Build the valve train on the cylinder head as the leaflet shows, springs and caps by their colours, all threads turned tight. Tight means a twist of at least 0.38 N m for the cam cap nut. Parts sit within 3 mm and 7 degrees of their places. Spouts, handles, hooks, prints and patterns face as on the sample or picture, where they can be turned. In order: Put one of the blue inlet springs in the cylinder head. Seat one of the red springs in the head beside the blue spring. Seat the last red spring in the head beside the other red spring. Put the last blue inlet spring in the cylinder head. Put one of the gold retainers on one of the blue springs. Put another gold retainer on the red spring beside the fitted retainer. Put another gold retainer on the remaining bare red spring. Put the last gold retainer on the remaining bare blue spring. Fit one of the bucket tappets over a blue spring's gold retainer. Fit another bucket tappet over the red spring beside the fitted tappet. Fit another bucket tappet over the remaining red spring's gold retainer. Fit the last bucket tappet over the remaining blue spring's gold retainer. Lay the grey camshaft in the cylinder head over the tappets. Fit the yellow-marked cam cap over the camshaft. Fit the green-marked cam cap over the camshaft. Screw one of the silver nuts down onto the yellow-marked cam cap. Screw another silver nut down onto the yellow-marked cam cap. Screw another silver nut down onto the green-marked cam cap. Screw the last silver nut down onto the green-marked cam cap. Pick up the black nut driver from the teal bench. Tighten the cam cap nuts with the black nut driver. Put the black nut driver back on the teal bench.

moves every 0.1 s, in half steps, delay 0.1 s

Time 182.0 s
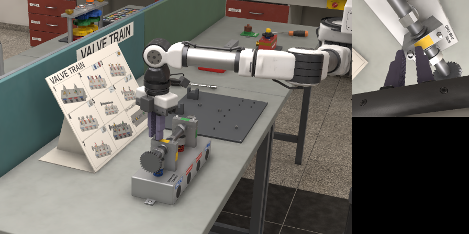C523 R495666601500600500584500446017e584611590

R500500500501390498500
R500500500500390500500e502490501
R500500500500394500500
R501498498500412500500e501484503
R500500500500432500500
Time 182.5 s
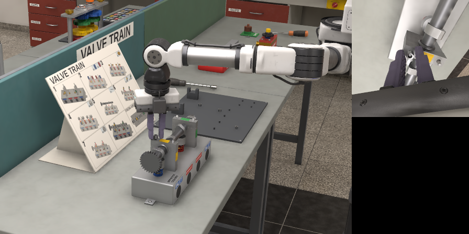C523 R495666601500600500596500528017e585608590

R500502500500448500500
R500502500500460500500
R500502500500478500500
R500500500500492500500
hold
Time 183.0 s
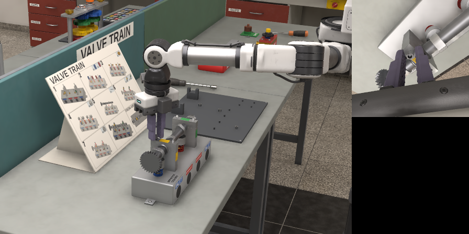C523 R495666601500600500580500560017e585607590

R500500500500500500484
hold
hold
hold
R502500501500504500500
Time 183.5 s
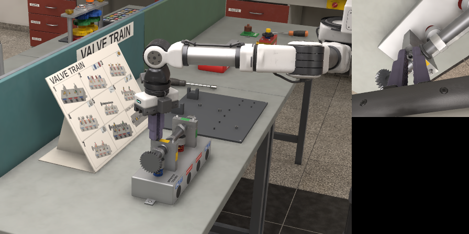C523 R495666601500600500580500560010e585607590

R502500501500522500500
R502500501500548500500e497500501
R502500501500578500500
R502500501500600500500
R502500501500610500500e499512497
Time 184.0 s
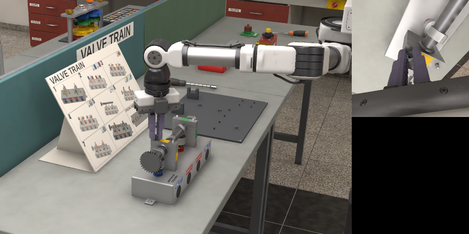C523 R495666601499600500597501524010e585608590

R502500501500614500500
R502500501500616500500e498508499
R502500501500614500500
R502500501500614500500
R502500501500614500500e497514498
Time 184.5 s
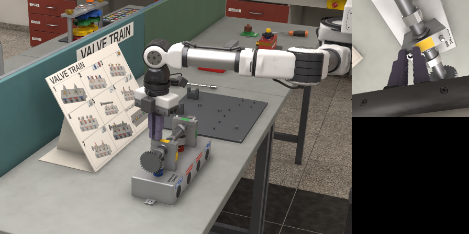C523 R495666601500600500573500432010e585611590

R502498501500614500500
R502498501500614500500e498508499
R502498501500614500500
R502498501500616500500e500504500
R502498501500616500500
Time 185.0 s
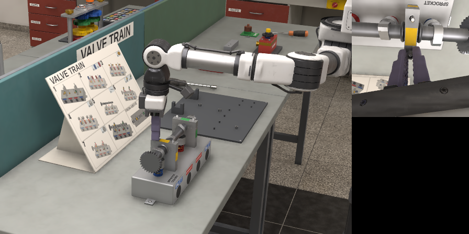C523 R495667601500600500481500402009e584614589

R502498501500614500500e501508498
R502498501500614500500
R502498501500614500500e500502500
R502498501500614500500
R500498500500614500500
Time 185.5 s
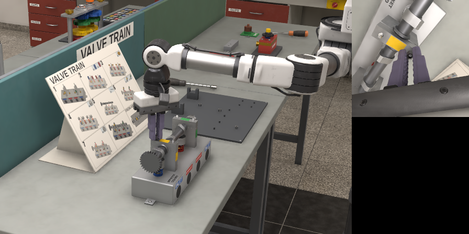C523 R495667601500600499407500464009e584616589

R500498500502614501500e501508498
R500498500502614501500
R500498500500614500500e503504499
R500498500499614502500
R500498500499612502500e500498500
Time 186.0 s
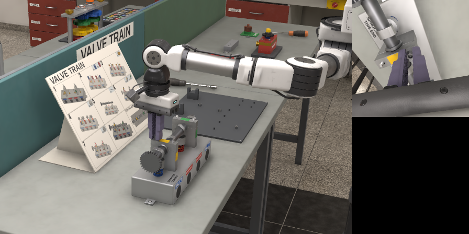C523 R495667601500600500420500561010e584618589

R500498500502608501500
R500498500500590500500
R500498500500568500500
R500498500500538500500e500498500
hold
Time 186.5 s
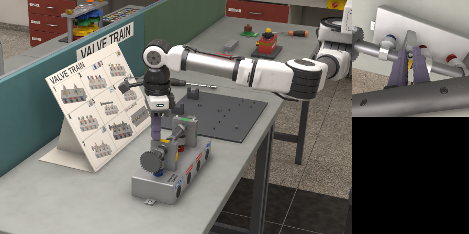C523 R495667601500600500487500599010e584620589

hold
hold
R500498500500500500510
R500498500500500500507
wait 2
R500500500500496500500
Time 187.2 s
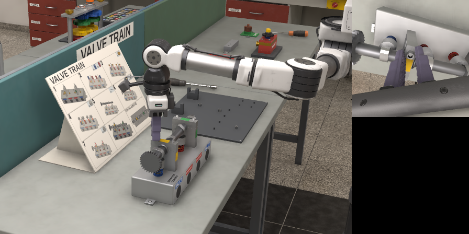C523 R495666601500600500489500599016e584619589

R500500500500478500500
R500500500500454500500
R502500501500424500500e503494499
R502500501500400500500
R500500500500390500500e503494499
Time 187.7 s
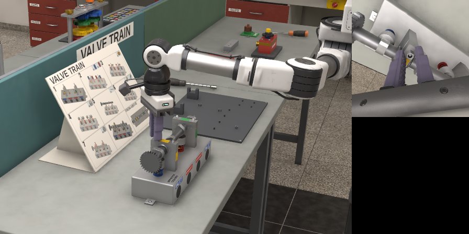C523 R495666601500600500451500587017e584619589

R500500500500388500500
R500500500500386500500e502488501
R500500500501386498500
R500500500501386498500
R500500500500388500500e500492500
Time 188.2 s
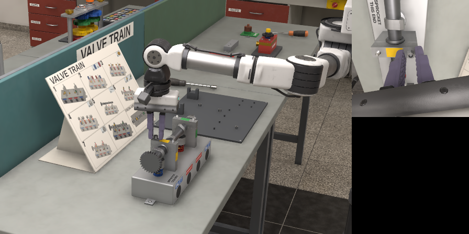C523 R495666601500600500400500505017e584617589

R500500500500388500500
R500498500500388500500e502486501
R500502500501386498500
R500500500501386498500
R500500500500388500500e500494500
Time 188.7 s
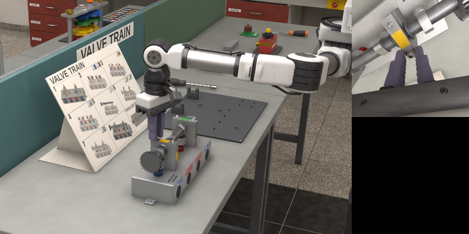C523 R495666601500600500451500413017e584616589

R500500500498388499500e501484503
R500500500501386498500
R500500500501386498500e503488502
R500500500500388500500
R500500500500388500500
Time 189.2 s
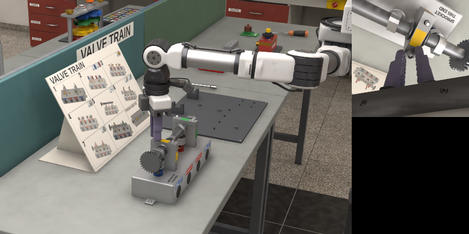C523 R495666601500600500547500412017e584612589

R500500500500388500500e502490501
R500500500501386498500
R500500500501386498500e501484503
R500502500501386498500
R500500500498388499500e502482504
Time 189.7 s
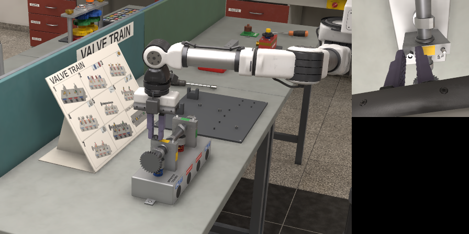C523 R495666601500600501599500483017e584610590

R500500500498392499500
R500498500500410500500
R500500500500434500500e501488503
R500500500500464500500
R500500500500486500500
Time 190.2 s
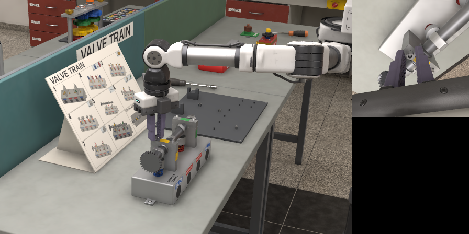C523 R495666601500600500582500558017e584607590

hold
R500500500500500500484
hold
hold
hold
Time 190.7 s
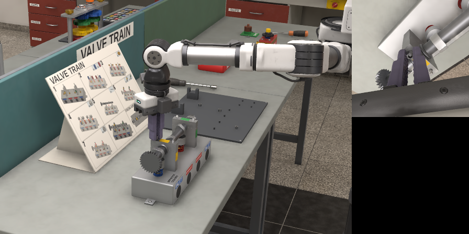C523 R495666601500600500580500560010e584607591

R502500501500504500500
R502500501500524500500
R502500501500548500500
R502500501500576500500
R502500501500600500500e499512497
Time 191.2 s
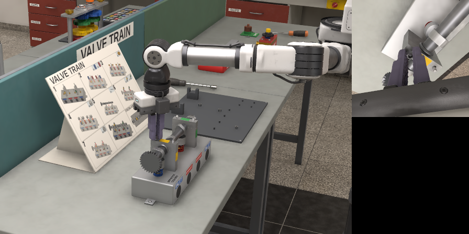C523 R495666601500600500595500533009e585608590

R502500501502612501500
R502500501500614500500e499512497
R502500501500614500500
R502498501500614500500e498508499
R502498501500614500500
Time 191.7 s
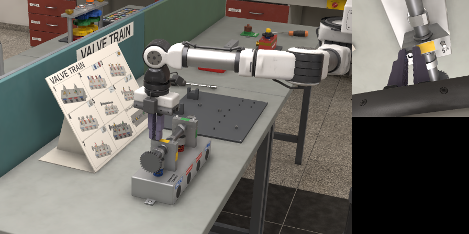C523 R495667601500600500585500447010e584611589

R502498501500614500500e498508499
R502498501500614500500
R502498501500614500500e498508499
R502498501500614500500
R502498501500614500500e498510499
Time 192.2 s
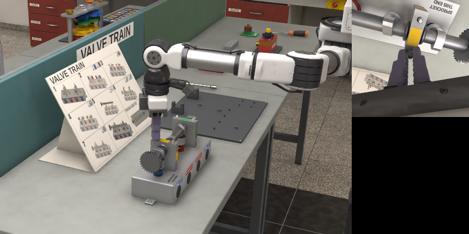C523 R495667601500600500490500400009e584614589

R502498501500614500500e500504500
R502498501500616500500
R502498501500616500500e501510498
R502498501500614500500
R502498501500614500500e500502500
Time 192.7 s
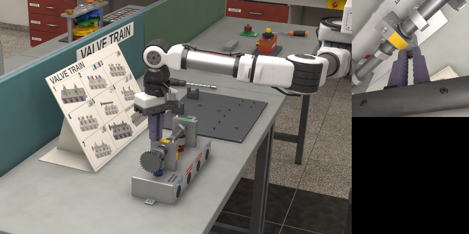C523 R495667601500600500415500447009e584616589

R500498500500614500500
R500498500500614500500e500504500
R500498500502614501500
R500498500502612501500e501506498
R500498500501612503500
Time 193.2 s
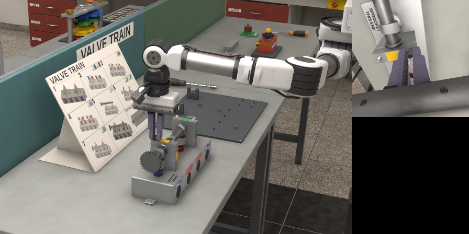C523 R495667601500600500410500543010e584618589

R500498500499614502500e500498500
R500498500500610500500
R500496500500590500500
R500496500502566501500
R500496500502536501500
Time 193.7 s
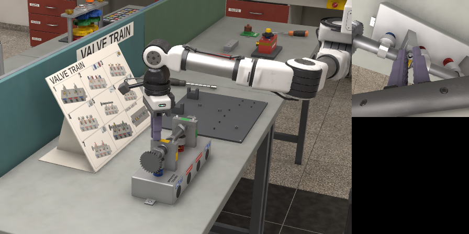C523 R495667601500600500478500598009e584619589

R500496500500514500500
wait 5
R500494500
hold
hold
R499494502499500502510
R499494502499500502507
hold
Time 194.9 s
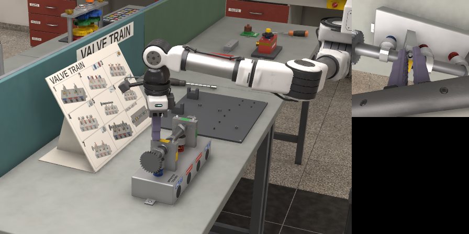C523 R495667601500600500489500599010e584620589

hold
hold
R501502498
R503502499501488498500e503494499
R502500501501466498500
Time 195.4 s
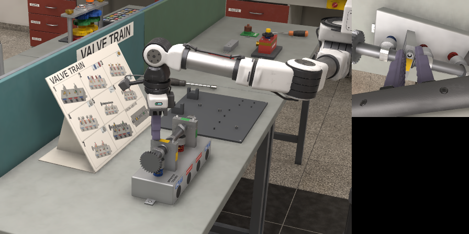C523 R495666601500600500489500599016e584620589

R500500500500438500500
R500502500500410500500e503496499
R500500500500394500500
R500498500500388500500e502488501
R500500500500388500500
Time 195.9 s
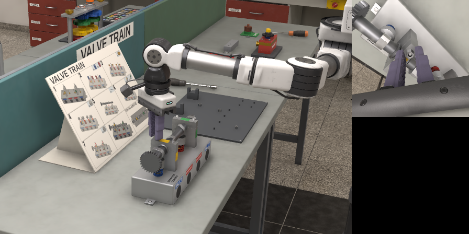C523 R495666601500600500434500575016e584618589

R500500500501388498500
R500500500501386498500e499492502
R500500500500386500500
R500500500498388499500
R500502500500388500500e500492500
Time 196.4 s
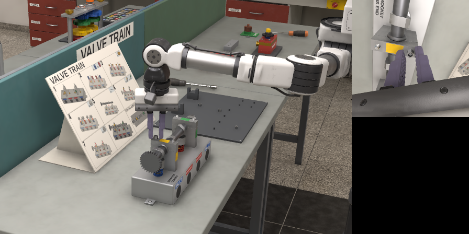C523 R495666601500600500403500475016e584617589

R500502500500386500500
R501500498500386500500e502486501
R500500500501388498500
R500498500501388498500
R500500500500388500500e500492500
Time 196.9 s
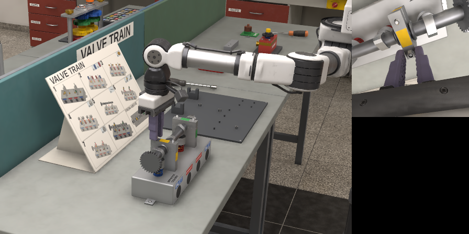C523 R495666601500600500460500408016e584614589

R500500500500386500500
R500500500500386500500e499488502
R500500500501388498500
R500500500501388498500e501486503
R502500501500386500500
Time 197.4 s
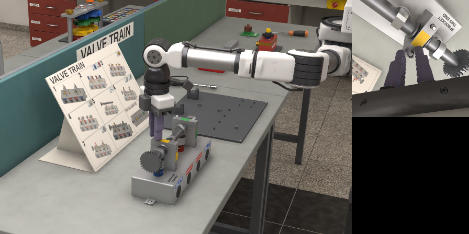C523 R495666601500600500556500417016e584613589

R502500501500386500500e502486501
R500500500500388500500
R498500499501388498500e500484504
R500500500501388498500
R500498500500398500500
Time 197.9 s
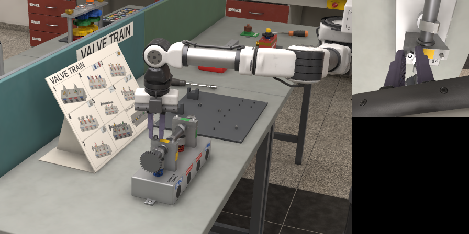C523 R495666601500600500600500503016e584609590

R500500500500420500500e501488503
R501500498500448500500
hold
R500500500500494500500
hold
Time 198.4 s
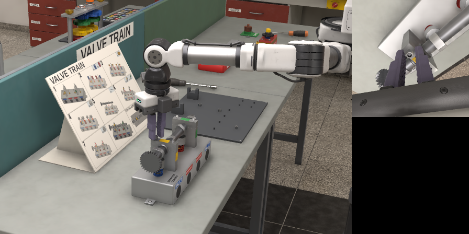C523 R495666601500600500580500560016e585607590

R500500500500500500484
hold
R500500500
hold
hold
hold
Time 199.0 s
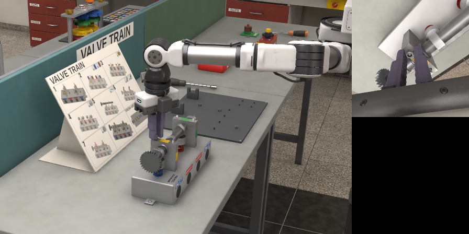C523 R495666601499600500580500560010e585607590

hold
hold
R502500501500512500500
R502500501500534500500
R502500501500562500500
R502500501500590500500e499512497
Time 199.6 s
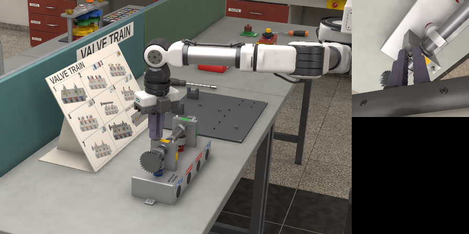C523 R495666601499600500588501547010e585607590

R502500501500608500500
R501500503500614500500e498510499
R501500503500614500500
R502500501500614500500e498508499
R502500501500614500500
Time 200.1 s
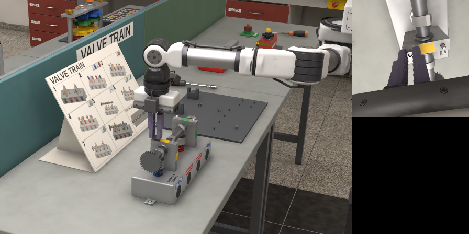C523 R495666601500600500590500455010e585610590

R502500501500614500500
R502500501500614500500e498510499
R502500501500614500500
R502500501500614500500e498508499
R502500501500614500500
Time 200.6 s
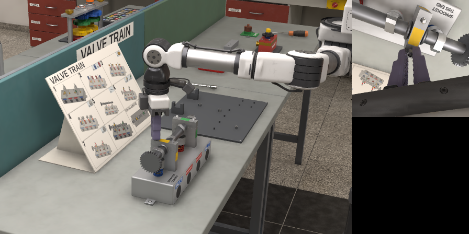C523 R495666601500600500510500401010e584613589

R502500501500614500500e501508498
R502500501500614500500
R502500501500614500500e500504500
R502498501500614500500
R502498501500614500500e500504500
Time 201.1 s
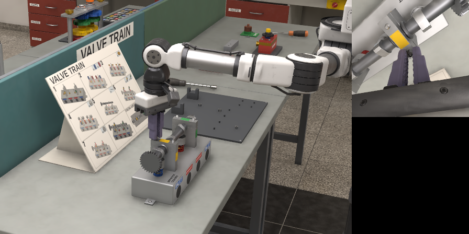C523 R495666601500600500422500438010e584616589

R502498501500614500500
R502498501500614500500e501508498
R500498500502614501500
R500498500502614501500e500500500
R500498500501612503500
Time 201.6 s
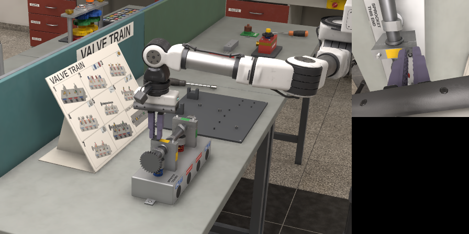C523 R495666601500600500406500534010e584618589

R500498500499612502500
R500498500499614502500e501508498
R500498500500602500500
R500498500500580500500e500500500
R500498500500550500500
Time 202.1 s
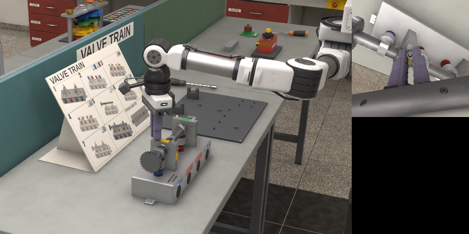C523 R495666601500600500473500596010e584619589

R499498502500524500500
hold
hold
R500498500502498501510
R500498500502498501507
hold
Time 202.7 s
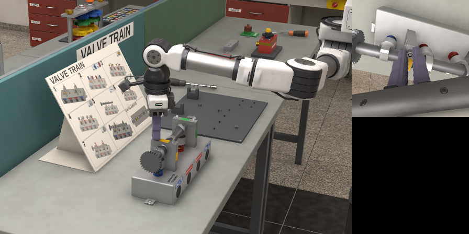C523 R495666601500600500489500599010e584619589

hold
R500500500500496500500
R500500500500478500500
R500500500500454500500e500496500
R500500500498424499500
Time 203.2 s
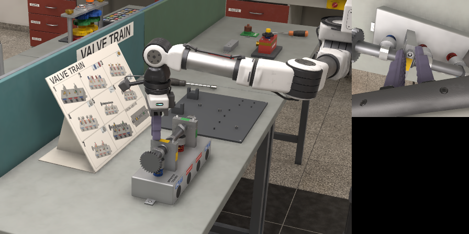C523 R495666601500600500482500598017e584619589

R500500500498402499500e499492502
R500500500500390500500
R500500500500386500500e502490501
R500502500501386498500
R500500500501388498500e502490501
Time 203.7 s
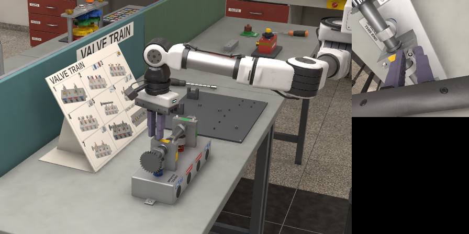C523 R495666601500600500415500552017e584618589

R500500500500388500500
R500500500500388500500e503492499
R502502501500386500500
R500500500500386500500e502488501
R500500500501388498500
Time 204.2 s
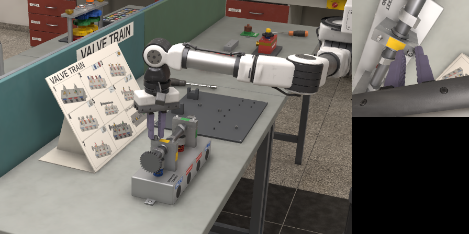C523 R495666601500600500410500456017e584616589

R500498500501388498500
R500498500501386498500e502490501
R500500500500386500500
R501500498498388499500
R500502500501388498500e499492502
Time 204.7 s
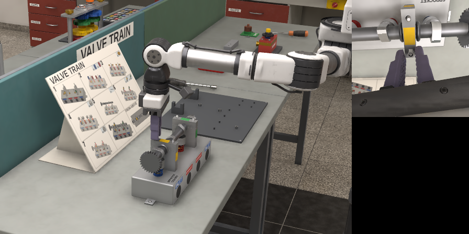C523 R495666601500600500500500400017e584614589

R500500500501386498500
R500500500500386500500e502486501
R502500501500388500500
R500500500500388500500e501484503
R500500500501388498500
